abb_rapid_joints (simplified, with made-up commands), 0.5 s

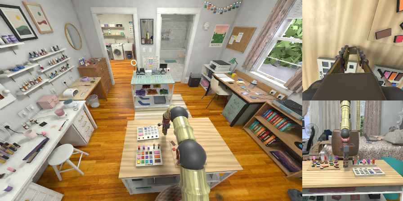R joints 14 53 27 63 -1 38 74, 703 -167 67, -1 0 -100, -100 -5 1, 27. Torso joints 387. Base. Camera 66 167 1092, 76 -20 -62, -25 -97 0
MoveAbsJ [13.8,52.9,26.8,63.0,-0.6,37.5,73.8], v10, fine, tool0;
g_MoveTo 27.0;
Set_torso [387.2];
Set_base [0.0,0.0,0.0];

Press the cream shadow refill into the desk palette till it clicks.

MoveAbsJ [6.2,57.9,24.0,57.4,-0.2,40.7,90.8], v300, fine, tool0;
g_MoveTo 18.2;
Set_base [0.0,-0.1,0.0];
